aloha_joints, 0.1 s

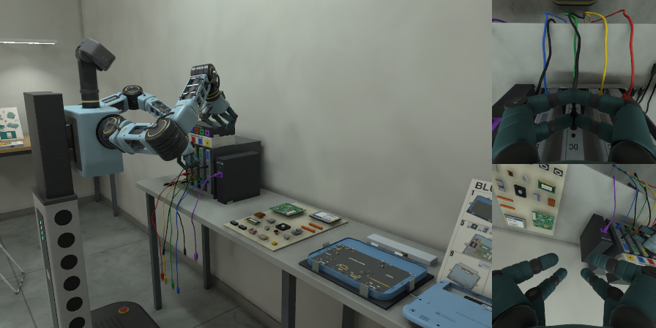R joints 139 90 -100 122 103 -91 -74, 418 -333 1121, 50 18 -85, -34 94 1, 36, tips 19 -26 111, 19 26 111, -19 18 131, -19 -19 131. L joints 110 15 -113 102 93 -68 -5, 454 2 889, 21 0 -98, 0 100 0, 0, tips 19 5 108, 19 -5 108, -19 -9 108, -19 9 108. Torso joints 634. Base. Camera -377 -1464 1324, 60 76 -24, 78 -62 -1
[1.920, 0.264, -1.975, 1.783, 1.628, -1.181, -0.091, 0.00, 0.019, 0.005, 0.108, 0.019, -0.005, 0.108, -0.019, -0.009, 0.108, -0.019, 0.009, 0.108, 2.420, 1.568, -1.748, 2.131, 1.802, -1.590, -1.287, 0.33, 0.019, -0.026, 0.111, 0.019, 0.026, 0.111, -0.019, 0.018, 0.131, -0.019, -0.019, 0.131, 0.634, 0.000, 0.000, 0.000]

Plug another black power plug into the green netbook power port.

[1.920, 0.263, -1.975, 1.783, 1.627, -1.180, -0.090, 0.00, 0.019, -0.010, 0.093, 0.019, 0.015, 0.084, -0.019, 0.013, 0.084, -0.019, -0.011, 0.085, 2.419, 1.568, -1.748, 2.131, 1.802, -1.590, -1.287, 0.33, 0.019, -0.026, 0.111, 0.019, 0.027, 0.111, -0.019, 0.018, 0.131, -0.019, -0.019, 0.131, 0.634, 0.000, 0.000, 0.000]
